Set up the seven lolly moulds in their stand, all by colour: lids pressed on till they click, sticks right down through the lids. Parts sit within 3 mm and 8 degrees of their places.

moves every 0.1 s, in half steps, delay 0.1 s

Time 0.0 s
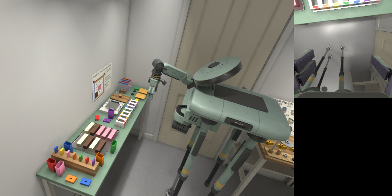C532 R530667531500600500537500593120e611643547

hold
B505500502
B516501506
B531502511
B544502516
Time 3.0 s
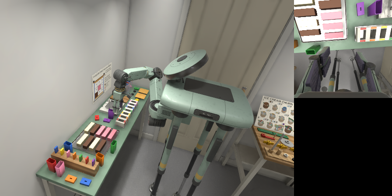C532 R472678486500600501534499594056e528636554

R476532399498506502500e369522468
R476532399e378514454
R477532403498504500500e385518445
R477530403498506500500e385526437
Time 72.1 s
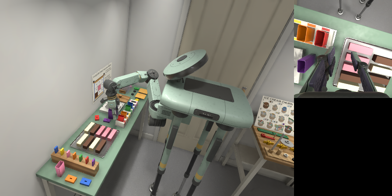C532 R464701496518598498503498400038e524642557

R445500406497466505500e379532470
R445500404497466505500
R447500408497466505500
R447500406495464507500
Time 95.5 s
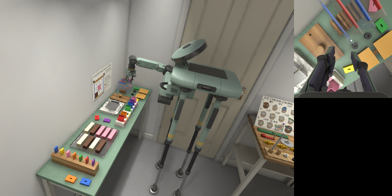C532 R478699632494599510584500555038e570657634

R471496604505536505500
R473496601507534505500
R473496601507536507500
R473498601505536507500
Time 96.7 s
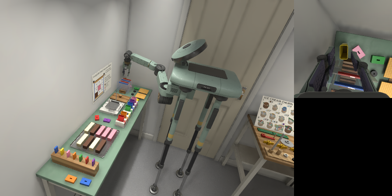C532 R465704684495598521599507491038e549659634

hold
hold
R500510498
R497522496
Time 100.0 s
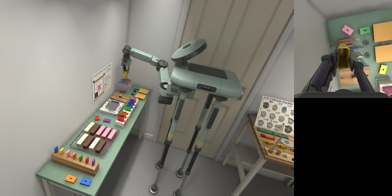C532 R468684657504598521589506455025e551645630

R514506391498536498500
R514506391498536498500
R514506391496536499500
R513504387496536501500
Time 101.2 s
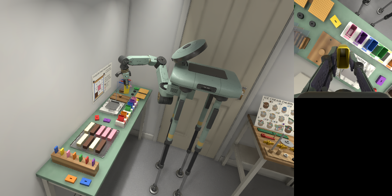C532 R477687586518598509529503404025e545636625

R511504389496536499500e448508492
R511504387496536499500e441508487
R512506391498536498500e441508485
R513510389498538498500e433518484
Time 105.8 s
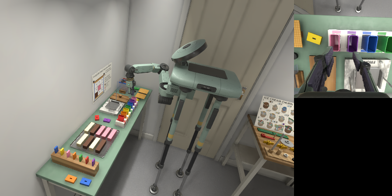C532 R488706586513599496477499403046e556654633

R514512605503500504500e570494493
R514510603503500504500e563490490
R514508605503498506500e554506494
R513510601
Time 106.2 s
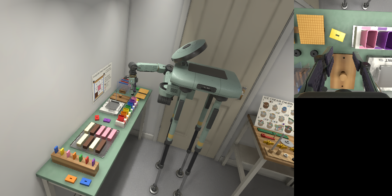C532 R491708609510599497477499403046e571655633

R511512601503498504500
R511512601503498504500
R514510603503498504500
R513510601503498506500
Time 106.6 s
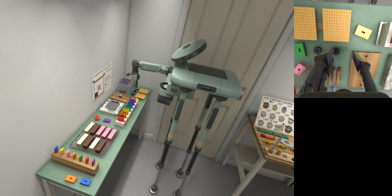C532 R494710632507600497479499402046e579659633

R514512603
R511516601503498504500
R511520599503498506500
R510532592503500506500
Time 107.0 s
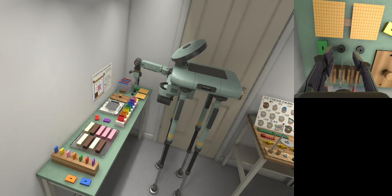C532 R497713654504600498480499402046e582663633

R508540580503500506500
R504540550503498504500
R500536524
R497520507
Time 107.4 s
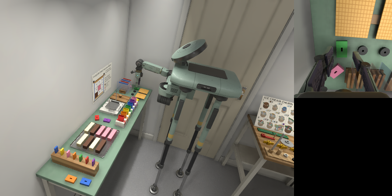C532 R499721669501600499481499402046e581668633

R498506500502500502500
hold
hold
hold
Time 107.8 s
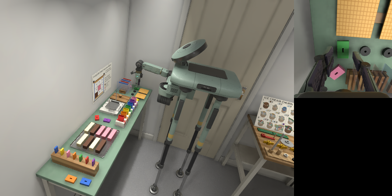C532 R499723669500600500481500402046e582670634

hold
R500508500
R498518500
R498532500
R500538498
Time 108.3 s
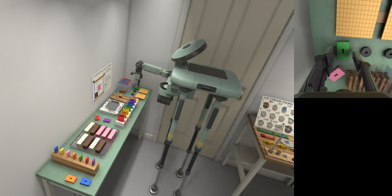C532 R499726669500600500481500402046e582671634

R500534500
R500524500
R500512500
hold
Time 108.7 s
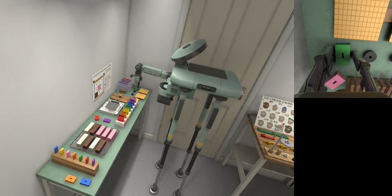C532 R499732669500600500481500402046e582674634

hold
R500500500500500500460
R500500500500500500460
R500500500500500500460
R500500500500500500461
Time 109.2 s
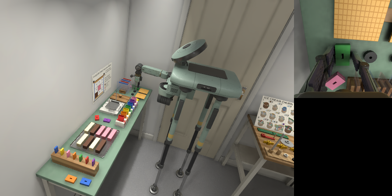C532 R499732669500600500481500402039e582674634

hold
hold
hold
hold
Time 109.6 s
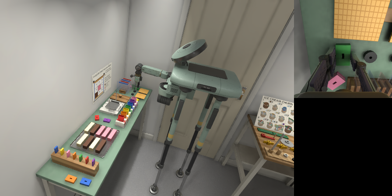C532 R499732669500600500481500402033e582674634

R500492500
R500476498
R499452492
R499426480500502500500
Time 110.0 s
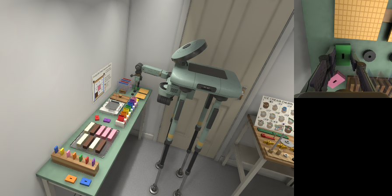C532 R499730669500600500481500402032e582673634

R498418460
R494424436
R491442416498502498500e509472493
R489462404e507484495
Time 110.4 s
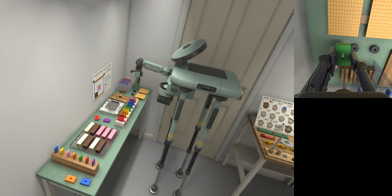C532 R498714661500600501480501402032e583664632

R488478397498502500500
R490488396
R490494394498502500500
R490496392
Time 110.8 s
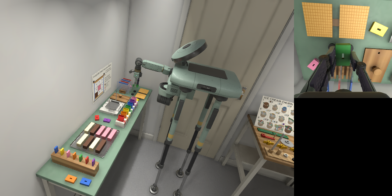C532 R496708639500600501479501402032e585661631

R488496395
R490494394498502498500
R489494390
R488496395498502500500
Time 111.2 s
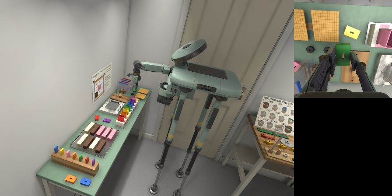C532 R494707616500600501477501403032e582657631

R488496393
R488494395
R490494392498502500500
R490494392
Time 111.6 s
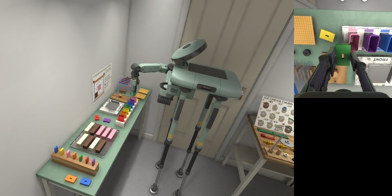C532 R491705593500600501476501403032e573651631

R490494394e419490502
R488494395498502500500e403504503
R488498397e402496493
R491502398e395502488
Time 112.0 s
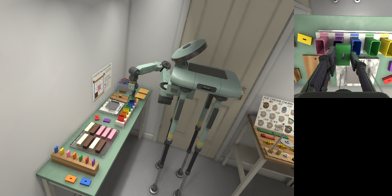C532 R489704570500600500475500403032e555647631

R491506414e407506486
R493510442498502500500e437500485
R497510470
hold
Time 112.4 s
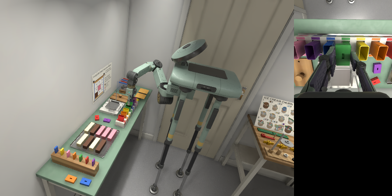C532 R487705552500600500474500403032e537646628

R500502498
hold
hold
R492506503
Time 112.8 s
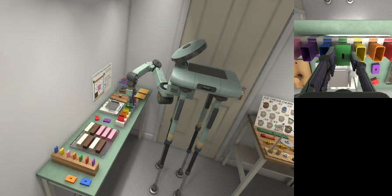C532 R487706551500600500473500404032e535646627

R486512504
R488518504
R494522501
R498522500
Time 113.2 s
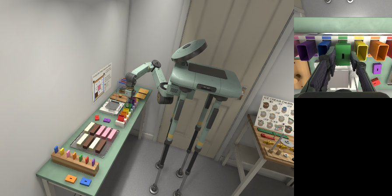C532 R485709551500600500474500404032e534647627

R500522500
R502522500
R500526502
R500528502
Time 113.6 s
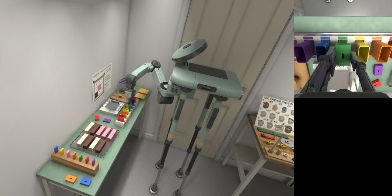C532 R485711551500600500474500404033e534648628

hold
hold
hold
hold
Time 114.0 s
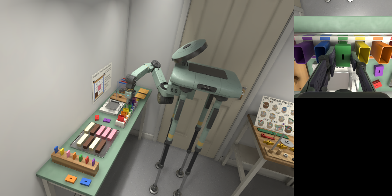C532 R485712551499600500474500404033e534648628

R500510500
R500502500500500498510
R500502502500500500506
R500500502500500500500
R502498500
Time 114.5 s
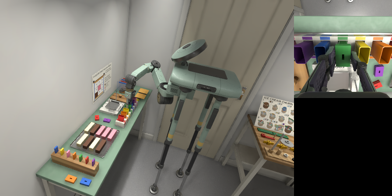C532 R485712551500600500474500404039e534648628

R500496500
R500484500
R500468500500500500526
R500450500
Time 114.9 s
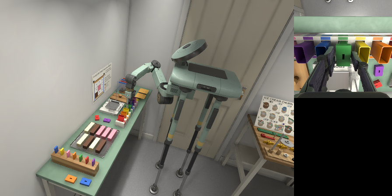C532 R485711551500600500474500404039e534647628

R499442506500502500500
R499452533500508500500
R497470561500512500500
R497484585500514500500
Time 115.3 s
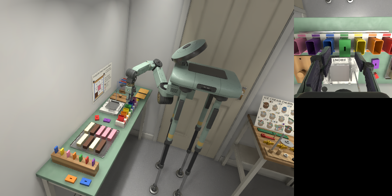C532 R485700554500600500471500404061e538644627

R497490602500516500500e570532522
R496496606500516498500
R497500610500516500500
R497500610502516500500
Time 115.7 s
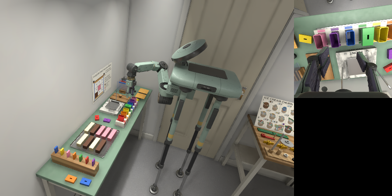C532 R484697575500600499461499408065e553650632

R497500610502516500500
R497500610502518500500
R496502608502516500500e542496496
R494500606502516500500e535478491
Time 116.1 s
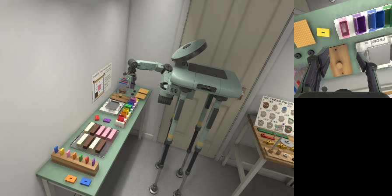C532 R484697599500600499449499414065e565655633

R494500608502516500500e527488494
R496500608502516500500e516500498
R497502610502516500500
R497500610502516502500
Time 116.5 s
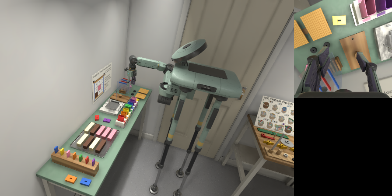C532 R483697622500600499440499420065e571653632

R496500606502516502500
R494500608502516500500
R494502608502516500500
R494502606504516499500
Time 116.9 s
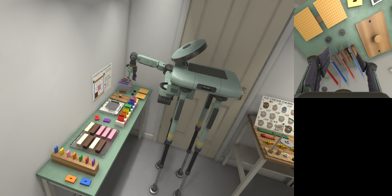C532 R482697646500600499430499428065e570654633

R494504606504516499500
R494512608502518502500
R493526600502520502500
R493546576502518500500
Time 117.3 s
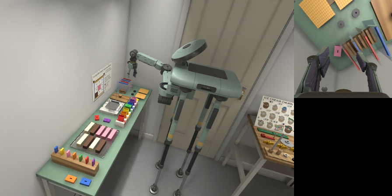C532 R482699671500600499421499439065e560656634

R496566551502514500500
R496584525504508499500
R497592507
R498574498
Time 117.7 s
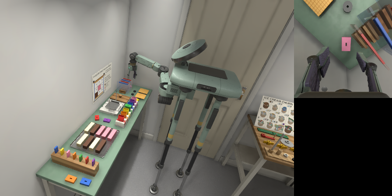C532 R481711681501600499416500446065e558662635

R498548498
R498522498500500502500
hold
hold
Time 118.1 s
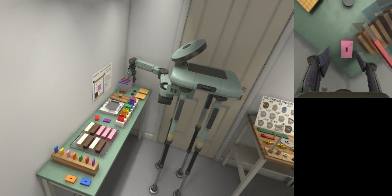C532 R481723681500600500416500446065e559668636

hold
R500508502
R500518502
R500532502
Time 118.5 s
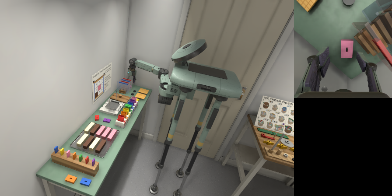C532 R481724681500600500416500446065e560668636

R500538502
R500534500
R500524500
R500512500
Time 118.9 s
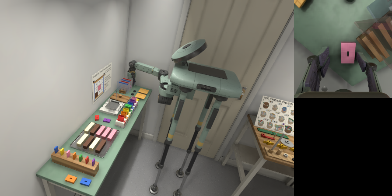C532 R481731681500600500416500446065e560671637

hold
hold
R500500500500500500460
R500500500500500500460
R500500500500500500460
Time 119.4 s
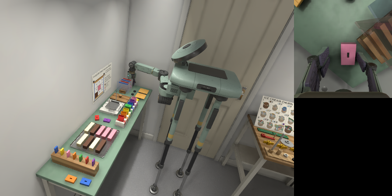C532 R481732681500600500416500446064e560672637

R500500500500500500460
R500500500500500500460
R500500500500500500460
R500500500500500500467
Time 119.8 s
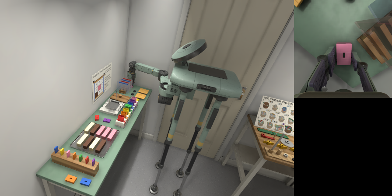C532 R481732681500600500416500446033e560672637

hold
hold
hold
R500498500
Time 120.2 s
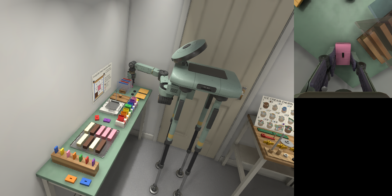C532 R481732681500600500416500446033e560672637

R500484500
R500466500
R500438500
R500416500
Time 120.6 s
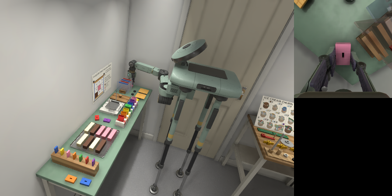C532 R481729681500600500416500446032e560670637

R500402500
R499402496
R502418484500494498500
R507436465500486498500
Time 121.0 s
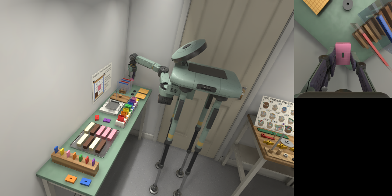C532 R481707681500600500416500446032e558658635

R510456436500480500500e534486497
R515474413500476500500e550494496
R517488400498476500500
R517498400498480498500
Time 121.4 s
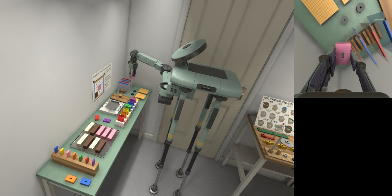C532 R483698668500600501424501435032e565656634

R517502398498480498500
R517504396498478500500
R517504396496480501500
R518506394496480499500
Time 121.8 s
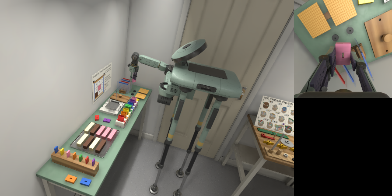C532 R487698646500600501435501424032e575655632

R517506396498480498500
R517504396498480500500
R517504398498480500500
R517504396498480498500
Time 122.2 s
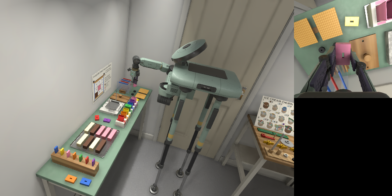C532 R491699624500600501447501415032e579654631

R515506397498480498500
R515510397496478501500
R515516401496478501500
R515522411498480500500
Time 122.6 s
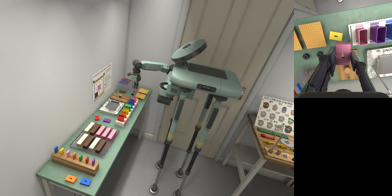C532 R494700601500600501461501408032e578653631

R509526438498484500500
R505526467498488498500
R502518486
hold
